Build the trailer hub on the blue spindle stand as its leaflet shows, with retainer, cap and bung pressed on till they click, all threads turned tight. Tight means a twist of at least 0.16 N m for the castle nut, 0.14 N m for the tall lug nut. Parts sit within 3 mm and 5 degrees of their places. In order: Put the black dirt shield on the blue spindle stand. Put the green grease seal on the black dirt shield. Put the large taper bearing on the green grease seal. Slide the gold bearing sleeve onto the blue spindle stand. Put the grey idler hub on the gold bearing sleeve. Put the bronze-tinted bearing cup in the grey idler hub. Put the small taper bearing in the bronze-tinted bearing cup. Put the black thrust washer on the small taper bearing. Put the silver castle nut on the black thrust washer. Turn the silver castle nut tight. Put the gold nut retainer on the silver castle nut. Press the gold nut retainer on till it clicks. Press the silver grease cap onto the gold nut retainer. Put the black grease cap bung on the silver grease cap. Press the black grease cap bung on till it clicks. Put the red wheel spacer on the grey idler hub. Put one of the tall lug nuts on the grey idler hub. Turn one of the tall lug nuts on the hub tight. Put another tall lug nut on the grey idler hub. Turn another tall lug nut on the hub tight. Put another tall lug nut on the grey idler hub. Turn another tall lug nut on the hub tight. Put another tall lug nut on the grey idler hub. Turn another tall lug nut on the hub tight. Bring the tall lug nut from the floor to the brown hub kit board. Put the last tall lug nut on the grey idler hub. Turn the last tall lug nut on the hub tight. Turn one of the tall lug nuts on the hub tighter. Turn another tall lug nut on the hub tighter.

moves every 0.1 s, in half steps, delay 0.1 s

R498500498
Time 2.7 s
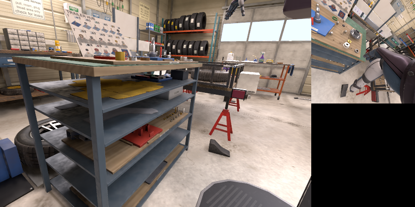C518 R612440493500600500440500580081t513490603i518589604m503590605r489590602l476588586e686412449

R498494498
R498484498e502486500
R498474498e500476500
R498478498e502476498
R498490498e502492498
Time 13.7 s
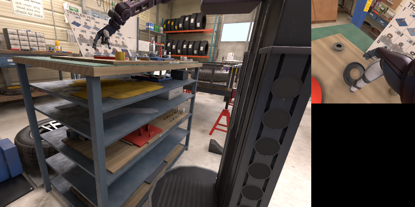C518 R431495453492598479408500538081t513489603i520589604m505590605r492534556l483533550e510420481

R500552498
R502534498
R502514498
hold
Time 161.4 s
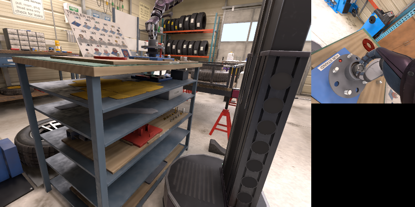C518 R496474484501600501448501414022t513523604i520558605m506558605r492535548l482534544e555393526

R498500500500528500500t502515496r500501499l500501499
R498500500500526500500
R500500498500526500500e482470490
R501500496500526500500
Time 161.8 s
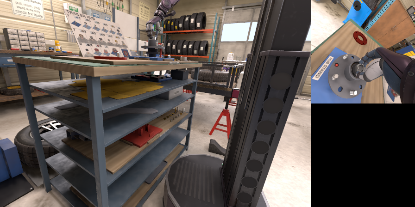C518 R495474484500600500429500430022t514523604i520557605m506557605r492536548l482535543e553386525

R501500496500526500500t500514496i499493498m499493497
R500500498500526500500t501513496
R500500498500530500500t502513497i500495499m499495498
R500502498500554498500i499494499m500494498
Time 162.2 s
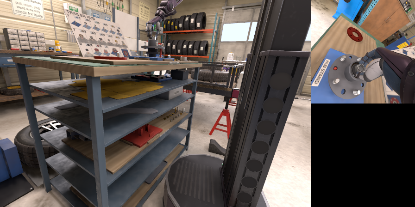C518 R496474483500600500418500443022t513522604i520557605m505557605r492536547l482535543e556389526

R500500498502582498500t502515496i499493498m500493498
R500500500502606500500
R500500500502616502500t502514496
R498500500501606504500t501507499i500496500m500497499
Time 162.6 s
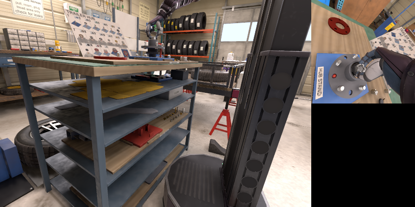C518 R496474483502600500401502485022t513523604i520557605m505558605r492536547l482535543e563401528

R498498500502580502500t499500500i500500501m500501500
R498500498502558502500t499498500i500502500m500503500e465520484
R500500498500548500500t500497500i500505500m500505500
R499502494500546500500t500493500i500508500m500507500r500500501l500499502e448486483
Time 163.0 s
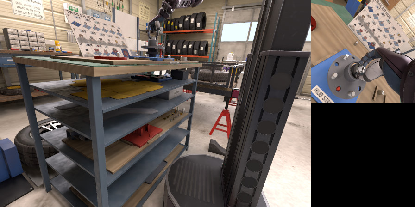C518 R496474484500600500409500541026t512520605i520558606m505559605r492536547l482535543e558409525

R499500496500522498500t501492500i500506500r500497503l500498503e445446488
R498500498502466498500t500495500r500498505l500498505e484432507
R500500500500412498500r500499503l500500503
R506500501500382498500r500500502l500500503
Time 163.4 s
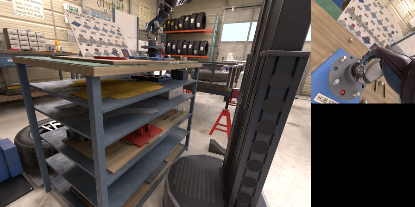C518 R495475483500600500414500551040t513513605i520565606m505565605r492533550l482533546e550403523

R506498501498378500500t500501500r500500502
R503498497498380500500
R499498494498390502500r500500502l501500501
R495496495498420502500r500500502
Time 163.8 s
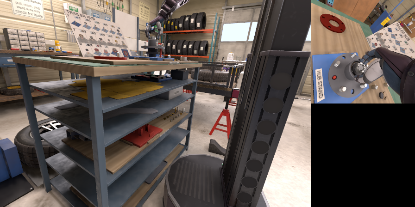C518 R496475484502600500403502478040t513513605i520565605m505566605r492534553l481533549e559394527

R496494499500450502500e461446481
R500496500500468500500
R502498500500472500500e498500500
R500498498500474502500
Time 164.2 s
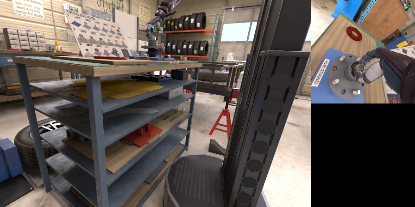C518 R495475484501600500420501440040t513513605i520565605m505566605r492533555l482533549e552384524

R499500496500472500500
R501500496500472500500
R501498496500472500500
R500498498500468500500
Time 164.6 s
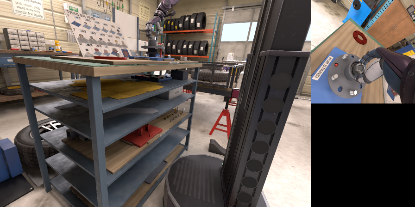C518 R495475484501600500431501427040t513513605i520565605m505566605r492533555l482533549e555389526

R500500498500440500500
R502500498500408500500t500505500i500495500m500495500e476542489
R501498496498386500500
R499498496498378502500t500505500i500494500m500495500
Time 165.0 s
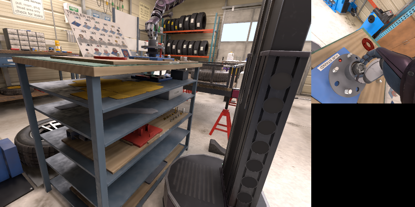C518 R496475484501600501462501408038t513514605i520564605m505564605r492533555l482533549e554397526

R499498496500376500500t500505500i500495500m500495500e414518451
R501500496500384500500t500505500m500498500
R500498498502454500500t500503499e464492478
R502502500502542500500t501508497i499494498m500497498r500501498l500500499
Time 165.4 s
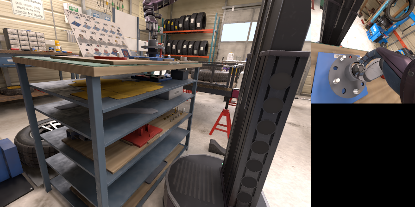C518 R495474483500600499538499407026t513520605i520559606m505559605r492533555l482533549e540400518

R502500502502604500500t501515495i499492497m500494497r500500497l500500498e566482543
R504498501500624500500t501515496i499491498
R502498498500624500500i499490498m499491498r500500498l500500498
R500498498502620500500t503513497r500500498l500500498e555458528
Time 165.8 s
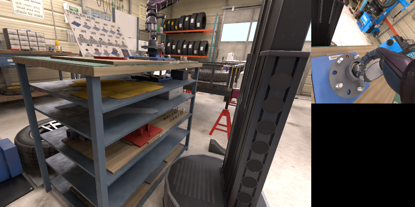C518 R495475484500600500495500400022t512524603i520558605m506559604r492534553l482533548e548398523

R500498498500592500500r500500498
R501498496500560502500r500500498l501501498
R501498496500536502500m500496499r500500498
R501498496500528502500t504511497i498492498m501497499r500500498l500500498
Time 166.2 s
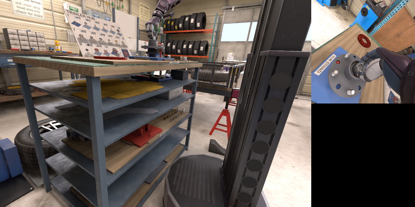C518 R495475484501600501438501422020t511524604i521557605m504555604r492534550l482534546e555391526

R503498497500526500500t504508498i498494498m501499499r499501498l500500498e480458489
R503498495500526500500t504504499i498496499m500501500e489474494
R504498493498524500500l500501499
R504498493498526500500t504507498i499494498m500498499r500501499
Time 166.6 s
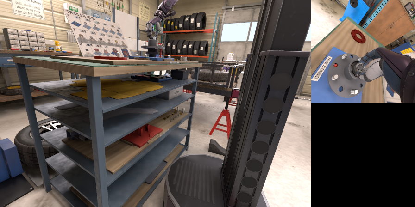C518 R495475484500600501425501434021t512523604i520558605m505556604r492534548l482534543e552384524

R503498497500526500500t504513496i499493498m500496498
R503498497502538500500t504516496i499493498m500495498r500501500
R501498496502562500500t504516496i499491498m500494498r500501500
R501498496502590500500
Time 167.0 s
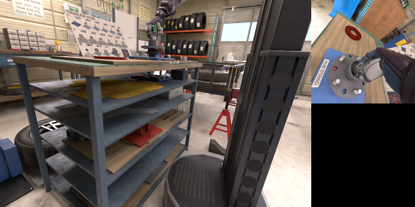C518 R496475484501600500415501448021t512523604i519557605m505556604r492535547l482535543e559392527

R500498498502610502500e511564496
R498498498502618502500t504513497i499493499m500495499
R498496498502600502500t501504499i500497499m500498499
R498496498500574502500t500499500i500501500m500501500
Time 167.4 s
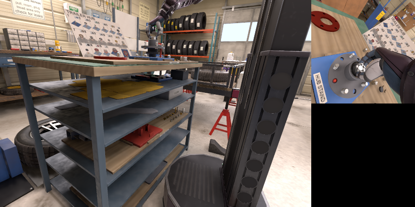C518 R496475484501600500400501509021t512523604i520557605m505556604r492536547l482535543e561404527

R498498498500554500500t500497500i500503500m500504500
R498498498502548500500t501496500i500505500m500505500e468514485
R499500496502546498500t502493500i500507500m500507501r500500502l500498502e445484480
R500500498502538498500t503493500i500506500m500506501r500499503l500498505e438454483
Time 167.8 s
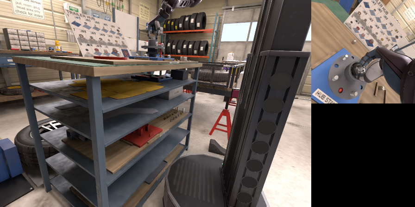C518 R495474483500600499413500549028t510518604i520559605m505559604r492536547l482535543e555409524

Rt502495500r500497504
R502498502t501499500r500499505l500500502
R502500500500502500500m501501500l501500501
Rr500501503l501500501
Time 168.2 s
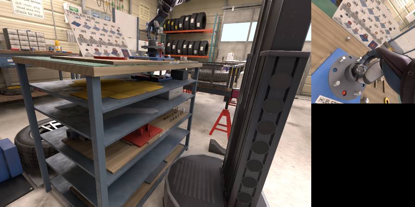C518 R495475483500600500422500563040t513512604i520565605m505565605r492534552l482533547e547404521

Rr500500502l501499502
R501498496500492500500l500500501
R501498496500454500500l500500501e529482517
R500500498500412500500
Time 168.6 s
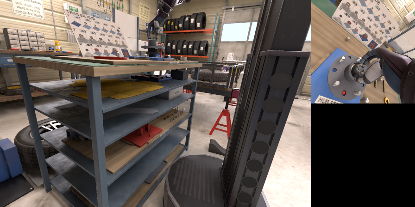C518 R495475484500600500422500562040t513513604i520565605m506565605r492534555l482532549e548404522

R502500498500384500500l500500501e568456535
R504500499500376500500e562460528
R503498497500376500500
R501498494498380500500
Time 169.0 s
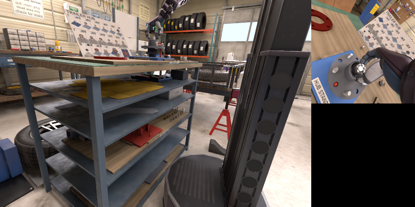C518 R496475483501600500400501503040t513513604i520565605m506565605r492534555l482533550e557397527

R497496497498410502500
R496494501500444502500e457438481
R498496502500466500500e480474489
R502498502500474500500e495494497
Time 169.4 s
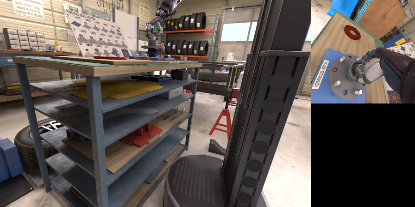C518 R495475483500600500417500445040t513513604i520565605m506565605r492534555l482533550e553385525

R500498500500474500500
R499500496500474500500
R501500494500472500500
R503500497500472500500
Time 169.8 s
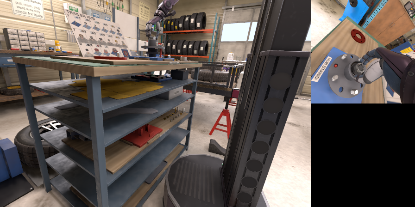C518 R495475484500600501427501431040t513513604i520565605m506565605r492534555l482533550e553386525

R502498498500470500500
R501500496500450500500
R501500496500418500500t500501500i500499500m500499500
R500500498500392500500t500505500i500495500m500495500
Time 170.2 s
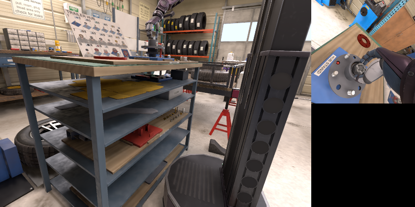C518 R495475484501600501444501417040t513513604i520565605m506565605r492534555l482533550e556394526

R498498498498380500500e430530464
R499498496500376500500t500504500i500495500m500495500
R499498496500374500500t500504500i500495500m500495500e411508446
R501500496500430500500
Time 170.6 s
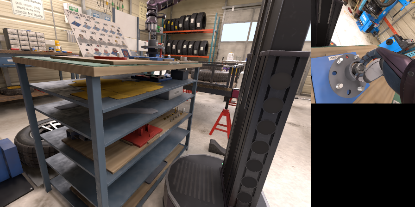C518 R495474484500600500514500401030t513517604i520560605m506560605r492534555l482533550e545400521

R500500500502518500500t499504500e505490505
R503500503504590501500t500501500
R505500503502620500500t500508499i499496499m499497499r500500499l500500499
R504500499500624500500t501514496i499492498m499493497r500500497l501500498e577478541
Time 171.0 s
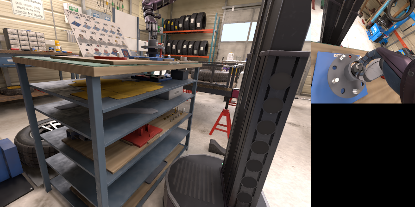C518 R495475483500600500521500402024t512520604i520558606m506557605r492534555l482533550e544400520

R500500498500622500500t502516496i499491498m500492497
R499498496500602500500t503515496i499489498m500490497l501500498
R501498496500572502500t503514496m500491497r500500498l501500498e512458509
R501498496500544502500t503513497i498492498m500493498r500500498
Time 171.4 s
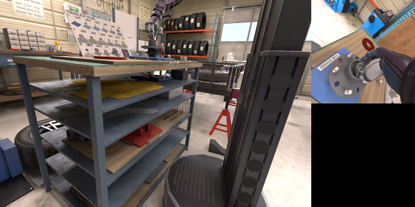C518 R495475484501600501448501415021t512522604i520557605m505556605r492534553l483533548e555394526

R501498496500530502500t503510498i499494498m500496499r500500498l500500498
R501498496500526500500t502507498i499496498m500497499r500500498l500500498
R503498497500526500500t502505499i499497499m500499500r500500498e482468490
R503498495500526500500t502504499r500501499l500501499
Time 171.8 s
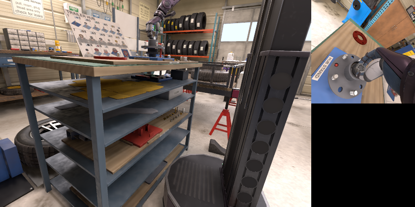C518 R495475484500600500428500430022t512521604i520556605m505555605r492534550l483533545e553387525

R501498494500528500500l500501500
R501498496500528500500r499501501
R503500497500544500500t503508499m500498499
R503500497500570498500t503509498i500496499m500497499r500501500l500501500
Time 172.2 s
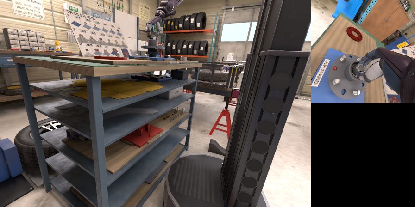C518 R495475483500600500417500444023t511520604i520556605m505556605r492535550l482534545e557390527

R502498498502594500500t504510498r500501498l500501499
R500498498502612502500m500496499e504562493
R498498498502616502500t503506499i499497499m500497499
R498498498502596502500t500501500i499499500m500499500r500500501
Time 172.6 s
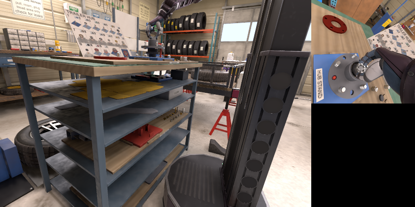C518 R496475484501600500400501493022t512521604i520556605m505556605r492536549l482535544e563403528

R498498498502568502500t499499500i500501500m500501500l500500501
R500498498502550500500t499497500i500504500m500504500
R500498498500546500500t501495500i500506500m500507500e466510485
R501500494500544498500t502493500i500508500m500509500r500498503l500500501e441472481
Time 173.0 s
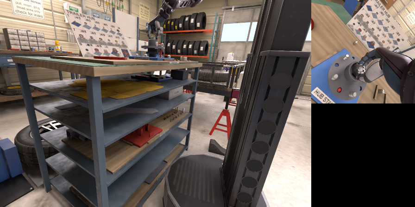C518 R495475483500600500410500543027t510518604i520557605m505557605r492536549l482535545e557409524

R500500498500502498500t502496500r500499504e462442496
R500500500502442498500r500500503l501498503e511436517
R502500502500396498500r500500502
R506498501500380500500r500500502l500499503
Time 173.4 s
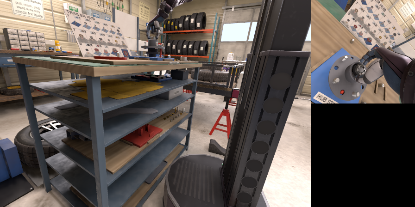C518 R495475483500600500411500545040t512512604i520565605m505566605r492534553l482534546e551402524

R504498499498378500500
R503500495498378500500r500500501
R497498495498402502500r500499501l500500501
R494494499500436502500e455432480
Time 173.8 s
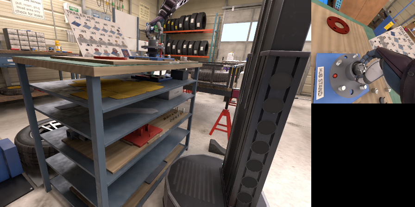C518 R496475483502600500405502468041t512512604i520565605m505566605r492534555l482533549e558392527

R498496502500462500500e472464486
R500498500500472500500e487488493
R500498500500474502500
R498498498500474502500
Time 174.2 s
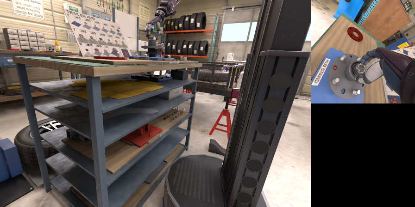C518 R495475484501600500421501439041t512512604i520565605m505566605r492533556l482533550e552384524

R501500494500472500500
R503500495500472500500
R503500497500472500500
R500500498500462500500
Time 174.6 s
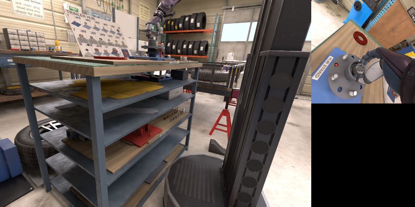C518 R495475483500600500433500426041t512512604i520565605m505566605r492533556l482533550e555390526

R500500498500432498500
R500498498500402500500t501505500i500495500m500495500e463542482
R501498496500382500500
R499498496500376502500t500505500i500495500m500495500
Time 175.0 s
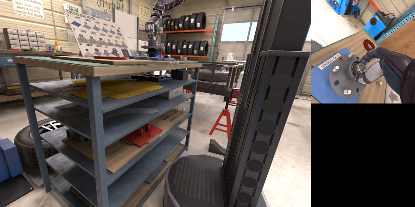C518 R496475484501600501467501406039t512513604i520564605m505565605r492533556l482533550e554398525

R501500496500374500500t500504500i500495500m500495500e416516451
R501500496500388500500t500504500i500496500m500495500e419500450
R500498498502428498500t500504500
Rm500498499
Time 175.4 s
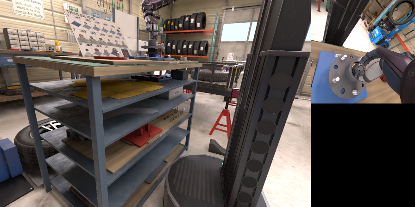C518 R495475483500600499543499410026t513519604i520558605m505558606r492533556l482533550e539401517

Rt500508498i499496499m500496498r500500498l501500499
Rt501511497i499494498m500494497l501500498
Rt501512497i499493498r500500497
R502500498502532500500t502513496i499492498m500492497l501500498
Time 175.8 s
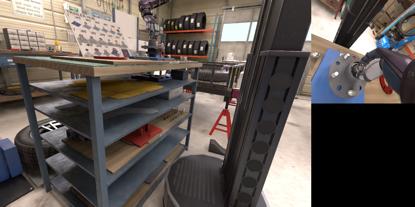C518 R495475483500600500555500416023t512522604i520557605m505557605r492533554l482533549e536400515

R502500498502576500500t502514496r500500498l500500498e552492536
R504500501500612500500i499492498r500500498l500500498
R504500501500622502500t503515496i499490498m500493499r500500498l500500498e582484548
R504500499500624502500t504515496m500493498r500500498
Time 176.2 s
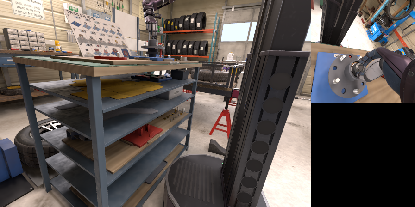C518 R495475483500600501519501402020t511523604i520557605m505555604r492533552l482533546e543399520

R502500498502622500500t505513496i499491498r500500498l500501498e563456532
R502500498500600500500t505511497i499493498m500495498r500500498
R503498497498566502500t505507498i499495498m500497499r500501498
R503498497498540502500t504505499i499496499m500499500l500501499
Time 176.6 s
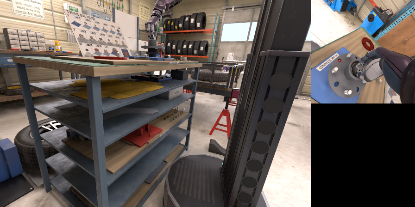C518 R495475484501600501446502416020t511523604i521556605m505555605r492533549l482534544e554393526

R503500497500530500500t504504499r500501500
R503498495500528500500t503506499i499495499r499502500
R505498495500526500500t503507499i499494499m500498499e487470493
R504498493498524500500t503508498m500497499r500501499
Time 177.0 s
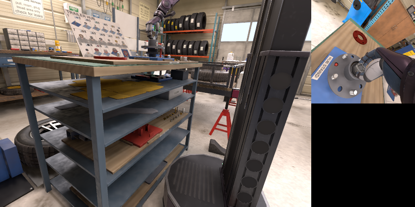C518 R495475484500600501428501430021t512522604i520557605m505555605r492535548l482535543e552386525

R504500493500526500500t503509498r500501499
R503500495500526500500t504508499m500498500
R503500495500534500500t505507499i499497499m500499500
R503500495500556500500t505506499
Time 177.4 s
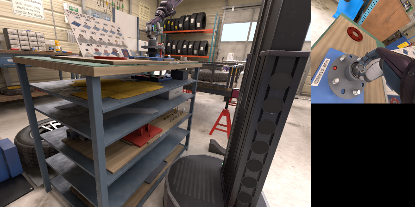C518 R495475484501600500418501443021t511522604i520556605m505555605r492536547l482535543e556389526

R503500495502584500500t504503499i499498499m501500500r500499501l500500501
R502498498502606502500t503503500r500499502l500499502
R500498498501618504500i500498500m500499500r500499502l500500501
R499498496501604504500t501502500i500499500m500499500r500501500
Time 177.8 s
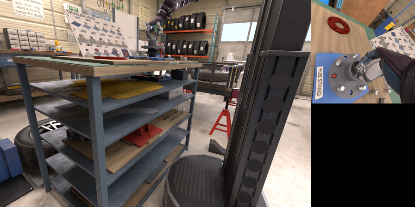C518 R496475484502600500401502486023t512521604i520557605m506557605r492535548l482534544e563402528

R499498496502578502500t499500500i500499500m499500500r500500499l500501499e463532482
R499498496500556502500t500498500i500502500m500502500
R498498498500548500500t500496500i500505500m500504500r500500499
R499498494500546500500t501493500i500509500m500509500r500500502l500500501e450488483
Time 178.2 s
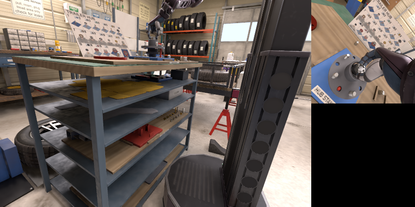C518 R496475483500600500409500540026t511519605i520557605m505557606r492535548l481535544e558409524

R501500496502524500500t502493500i500507500r500498503l501498504e443444490
R498498500502468500500t501497500r500497503e484428509
R500498502500412498500r500498503l500499502
R504498501500382498500r500500502l500500501
